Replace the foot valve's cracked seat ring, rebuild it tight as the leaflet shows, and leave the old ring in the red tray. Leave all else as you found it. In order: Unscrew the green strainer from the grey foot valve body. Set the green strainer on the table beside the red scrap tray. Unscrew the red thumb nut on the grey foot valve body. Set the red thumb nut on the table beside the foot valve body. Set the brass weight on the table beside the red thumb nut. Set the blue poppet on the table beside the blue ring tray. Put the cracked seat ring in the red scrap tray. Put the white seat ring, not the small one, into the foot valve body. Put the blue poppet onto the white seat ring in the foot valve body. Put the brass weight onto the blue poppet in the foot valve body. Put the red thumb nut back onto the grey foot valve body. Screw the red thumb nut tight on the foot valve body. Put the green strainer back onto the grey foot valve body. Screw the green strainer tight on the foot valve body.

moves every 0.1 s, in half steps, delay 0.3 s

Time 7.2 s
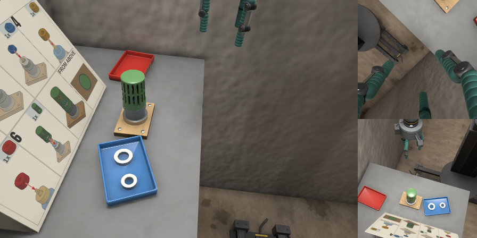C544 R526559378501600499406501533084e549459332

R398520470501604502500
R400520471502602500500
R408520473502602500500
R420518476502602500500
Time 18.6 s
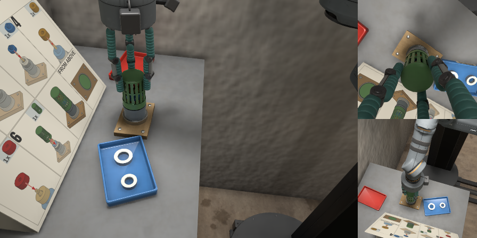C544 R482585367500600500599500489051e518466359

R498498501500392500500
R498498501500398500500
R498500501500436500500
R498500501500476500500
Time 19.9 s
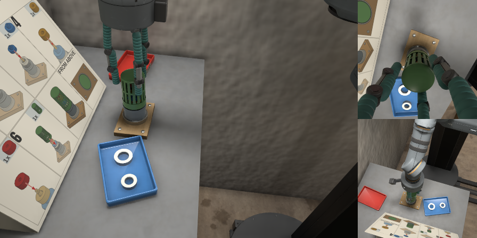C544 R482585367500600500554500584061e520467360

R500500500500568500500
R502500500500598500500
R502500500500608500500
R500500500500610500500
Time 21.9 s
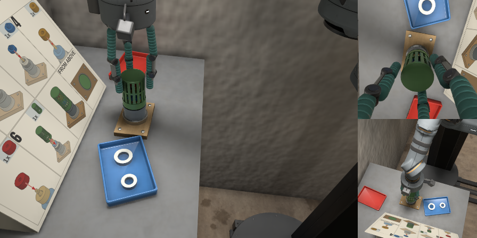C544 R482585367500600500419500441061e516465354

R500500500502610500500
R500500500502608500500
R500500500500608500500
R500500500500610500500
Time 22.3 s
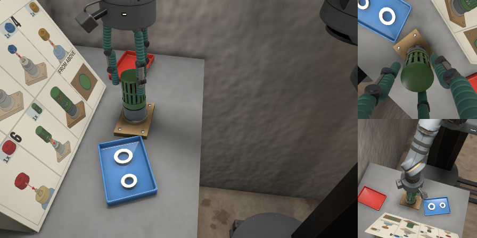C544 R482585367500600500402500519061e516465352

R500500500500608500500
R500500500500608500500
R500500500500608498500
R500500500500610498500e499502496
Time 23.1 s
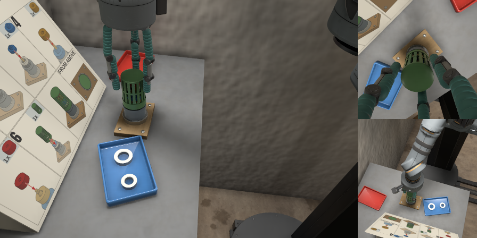C544 R482585367500600500525500597061e516467349

hold
R500500500500498500479
hold
hold
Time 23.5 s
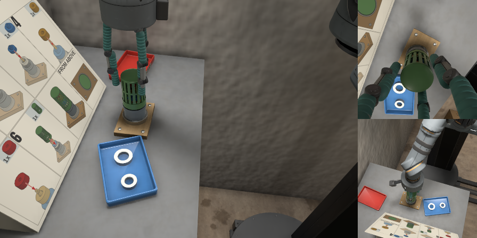C544 R482585367500600500543500590061e516467349

hold
hold
hold
R502500500500476500500
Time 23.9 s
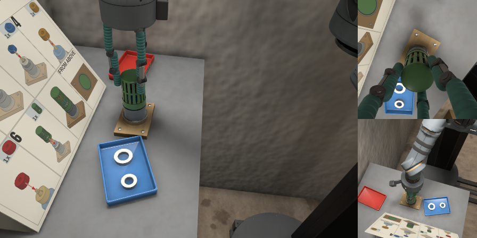C544 R482585367500600500542500591052e516467349

R502500500500432500500
R500500500500402500500
R500500500500394500500
R500500500500390500500
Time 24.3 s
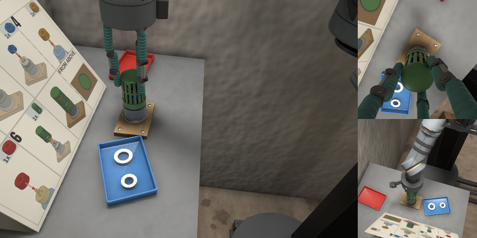C544 R482585367500600500520500598051e516467349

R500500500500390500500
R500500500500392500500
R500500500500392500500
R500500500500390500500
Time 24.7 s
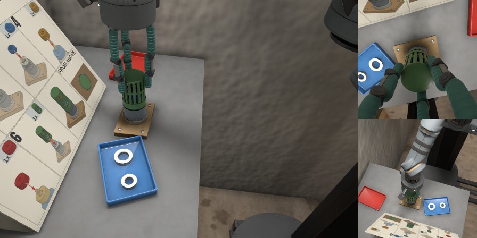C544 R482585367500600500443500582051e516466351

R500500500500392500500
R500500500500392500500
R500500500500390500500
R500500500500390500500
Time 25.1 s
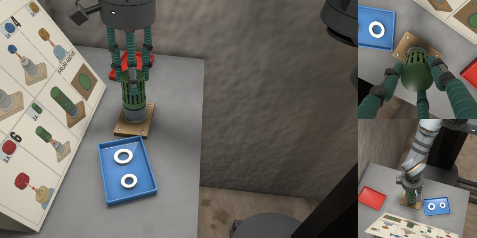C544 R482585367500600500401500515051e516465353

R500500500500390500500
R500500500500390500500
R500500500500390500500
R500500500500392500500
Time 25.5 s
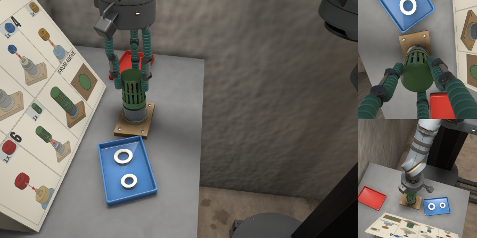C544 R482584367500600500422500437051e516465354

R500500500500392500500
R500500500500390500500
R500500500500390500500
R500500500500392500500
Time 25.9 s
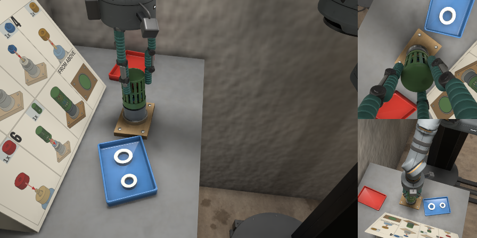C544 R482584367500600500492500400051e517465356

R500500500500392500500
R500500500500390500500
R500500500500390500500
R500500500500390500500
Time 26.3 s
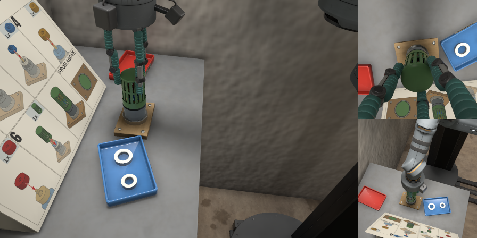C544 R482584367500600500568500426051e518465357

R500500500500392500500
R500500500500392500500
R500500500500392500500
R500500500500390500500
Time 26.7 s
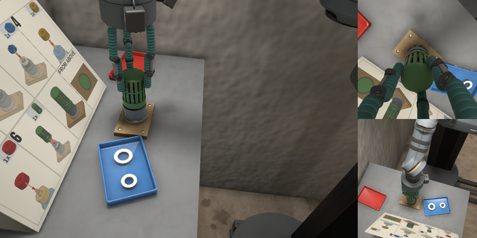C544 R482584367500600500600500500051e519466359

R500500500500390500500
R500500500500416500500
R500500500500458500500
hold
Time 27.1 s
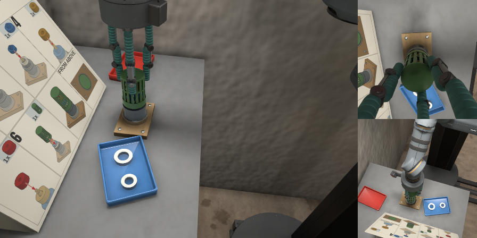C544 R482584367500600500569500572051e520466360

hold
R500500500500500500510
hold
hold
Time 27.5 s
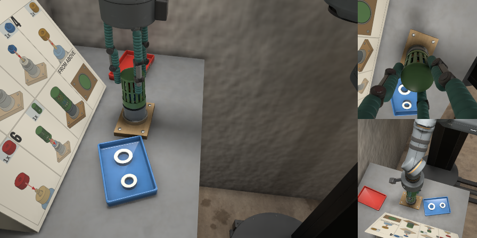C544 R482584367500600500554500584051e520466360

hold
R500500500500508500500
R500500500500546500500
R500500500500586500500
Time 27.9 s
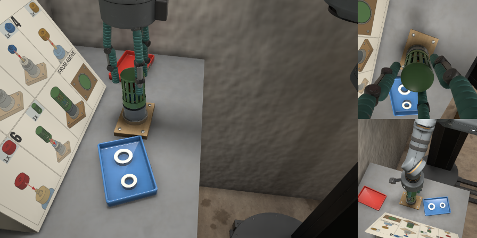C544 R482584367500600500554500584061e520466360

R500500500500604500500
R500500500500610500500
R500500500500610500500
R500500500500610500500
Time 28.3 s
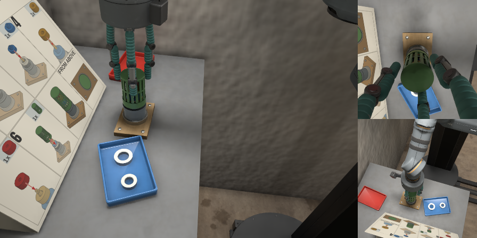C544 R482584367500600500589500545061e519466359

R500500500500608500500
R500500500500610500500
R500500500500608500500
R500500500500610500500
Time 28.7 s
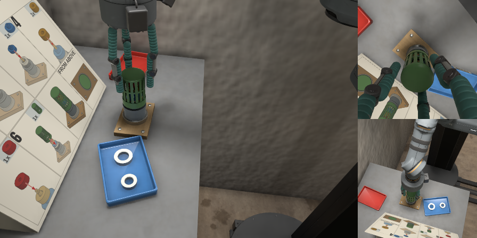C544 R482584367500600500594500465061e519465358

R500500500500608500500
R500500500500610500500
R500500500500608500500
R500500500500608500500
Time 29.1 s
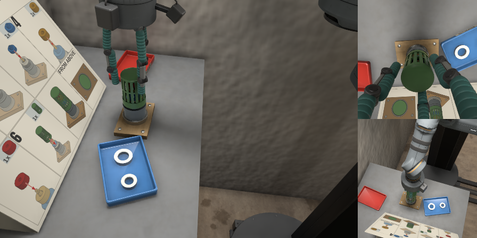C544 R482584367500600500538500407061e518465357

R500500500500610500500
R500500500500608500500
R500500500500608500500
R500500500500608500500
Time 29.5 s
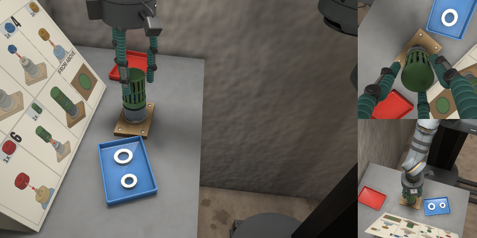C544 R482584367500600500459500409061e517465355

R500500500500608500500
R500500500500610500500
R500500500500610500500
R500500500500608500500
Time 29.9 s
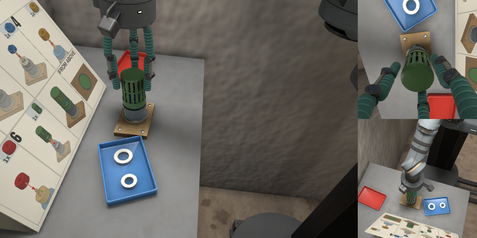C544 R482584367500600500405500468061e516465354

R500500500502610500500
R500498500502610500500
R500498500500610500500
R500500500500608500500
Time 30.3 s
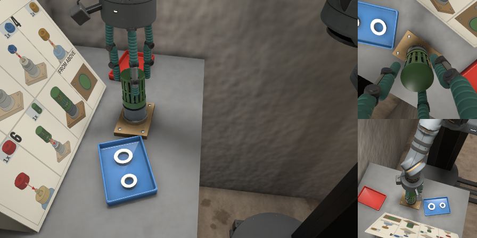C544 R482584367500600500412500547061e516465352

R500502500500608500500
R500500500500608498500e499502496
R500500500500610498500
R500500502500600500500
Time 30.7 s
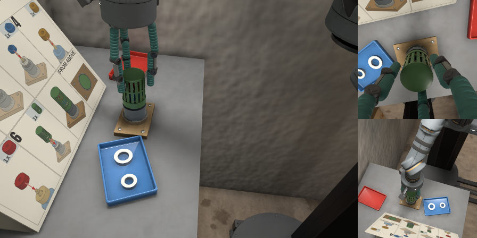C544 R482584367499600500474500597061e516466350

R500500500500562500500
R500500498500522500500
hold
R500500500500500500479
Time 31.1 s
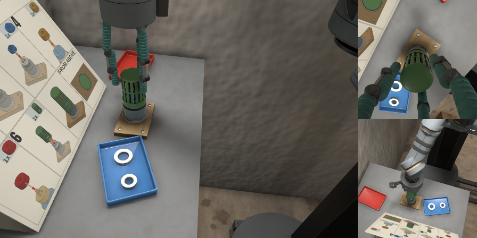C544 R482584367500600500541500591061e516467349

hold
hold
hold
hold
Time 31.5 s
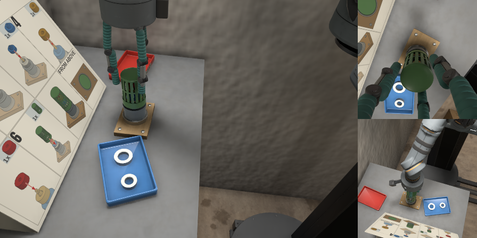C544 R482584367500600500543500590054e516467349

hold
R502500500500492500500
R502500500500454500500
R500500500500414500500
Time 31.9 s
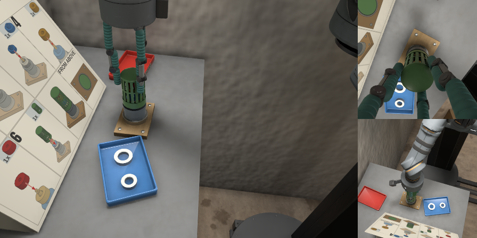C544 R482584367500600500542500591051e516467349

R500500500500396500500
R502500500500392500500
R502500500500390500500
R502500500500392500500
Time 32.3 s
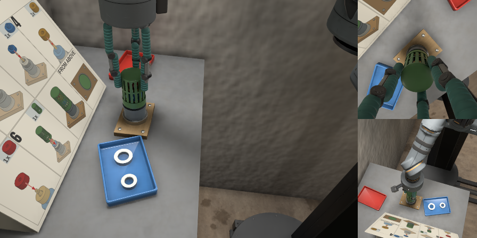C544 R482584367500600500490500600051e516466350

R502500500500390500500
R502500500500392500500
R500500500500390500500
R500500500500392500500
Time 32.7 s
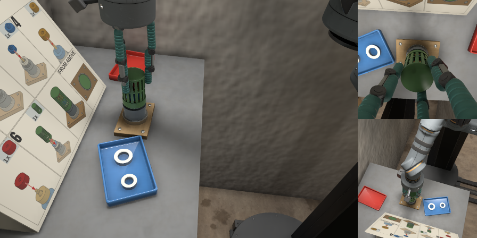C544 R482584367500600500421500561051e516465351

R500500500500390500500
R500500500500392500500
R500500502500392500500
R500500502500390500500
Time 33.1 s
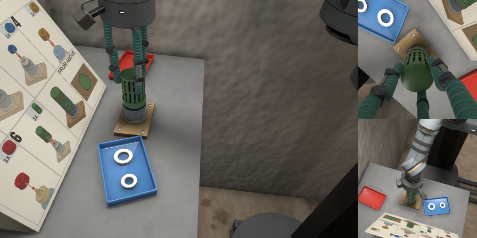C544 R482584367500600500401500483051e516465353

R500500502500390500500
R500500502500392500500
R500500502500390500500
R500500502500392500500
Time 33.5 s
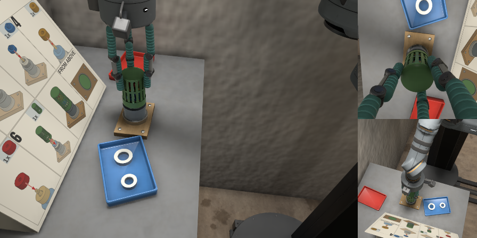C544 R482584367500600500445500417051e517465355

R500500502500392500500
R500500502500392500500
R500500502500390500500
R500500502500392500500
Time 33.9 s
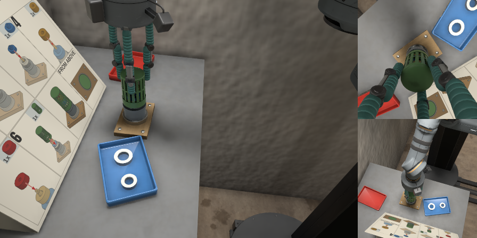C544 R482584367500600500523500403051e518464356

R500500502500392500500
R500500502500390500500
R500500500500390500500
R500500500500390500500
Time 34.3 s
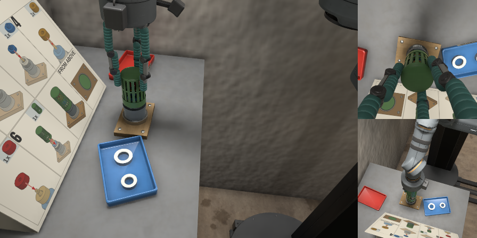C544 R482583367500600500587500450051e519465358

R498500500500390500500
R500500500500390500500
R500500500500390500500
R500500500500400500500
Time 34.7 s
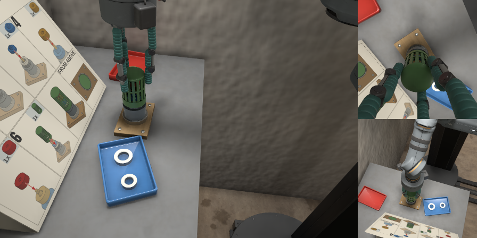C544 R482583367500600500596500530051e520465359

R500500500500438500500
R500500500500476500500
hold
hold
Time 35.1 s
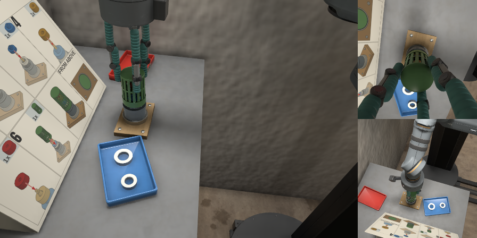C544 R482583367500600500556500583051e520466360

R500500500500500500510
hold
hold
hold
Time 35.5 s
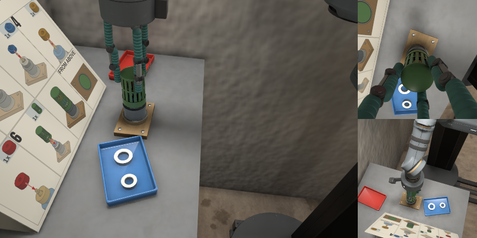C544 R482583367500600500554500584053e520466360

R500500500500508500500
R500500500500546500500
R500500500500588500500
R500500500500608500500
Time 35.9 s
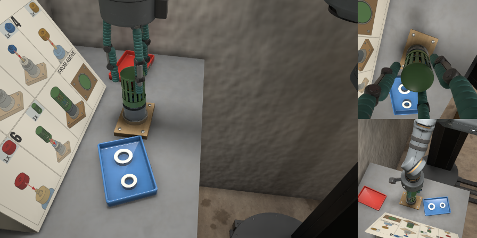C544 R482583367500600500556500583061e520466360

R500500500500612500500
R500500500500612500500
R500500500500604500500
R500500500500564500500
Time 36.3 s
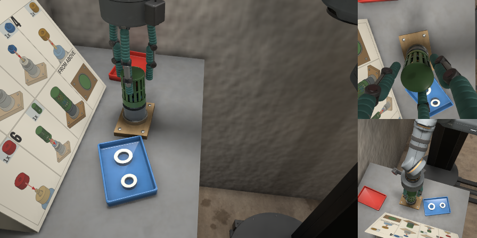C544 R482583367500600500597500524061e520465359

hold
hold
R500500500500500500479
hold
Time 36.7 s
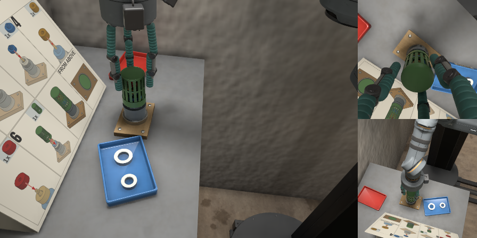C544 R482583367500600500597500475061e519465358

hold
hold
hold
hold
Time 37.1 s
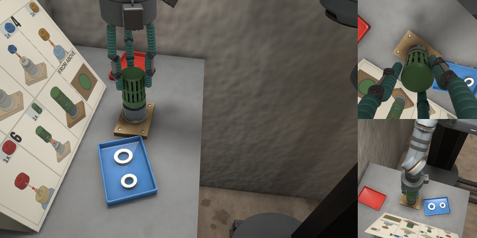C544 R482583367500600500597500475052e519465358

R500500500500494500500
R500498500500464500500
R500498502500434500500
R500498500500420500500
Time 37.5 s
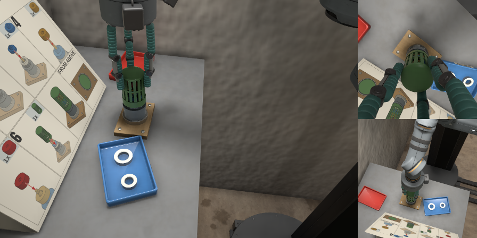C544 R482583367500600500597500476051e519465358

R500496500500418500500
R500496500500418500500
R500496502500418500500
R498498500500416500500
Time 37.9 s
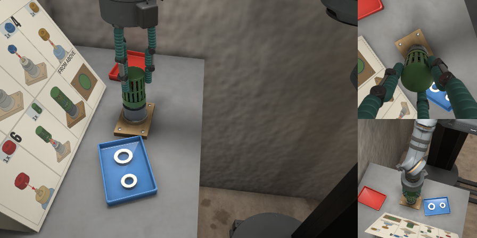C544 R482583367500600500595500531051e520465359

R500498500500424500500
R500500500500452500500
hold
R500500500
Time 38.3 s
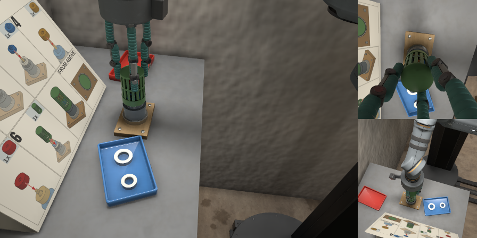C544 R482582367500600500561500580051e521466360

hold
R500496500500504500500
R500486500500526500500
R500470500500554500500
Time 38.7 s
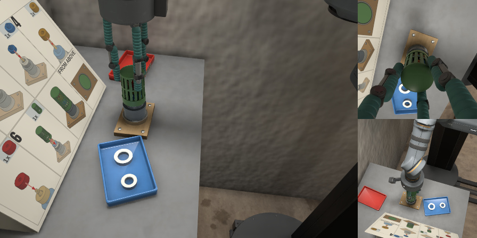C544 R482582367500600500555500584051e521466360

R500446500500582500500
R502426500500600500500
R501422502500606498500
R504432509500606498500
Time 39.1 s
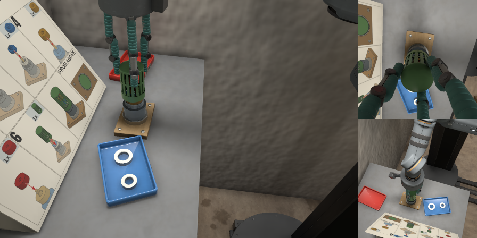C544 R482576367499600500582501558052e524462359

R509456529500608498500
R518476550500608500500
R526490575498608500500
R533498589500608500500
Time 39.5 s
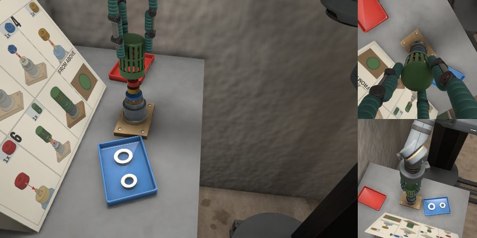C544 R483562370500600500598500482052e530456357

R534506595500608500500
R531512590500608500500
R526530575500608500500
R521554557502608499500
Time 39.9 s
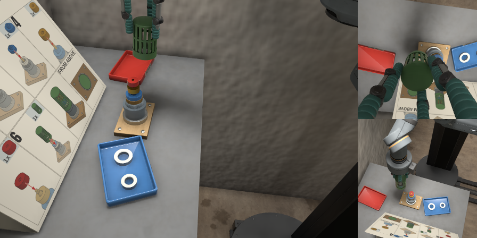C544 R490561387500600500554500416051e534455366

R511578532502608499500
R503592511502604500500
R500596500502580500500
R500596498502552500500
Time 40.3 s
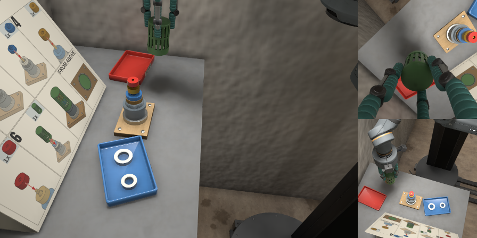C544 R495572400500600499476499403051e531460374

R499584498502526500500
R499568498
R499548498
R500532498
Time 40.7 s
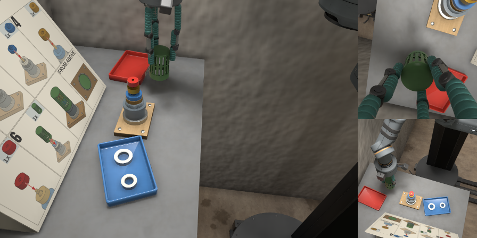C544 R495592400501600500437500422051e522471379

R500522500500500502500
R500516500
hold
hold
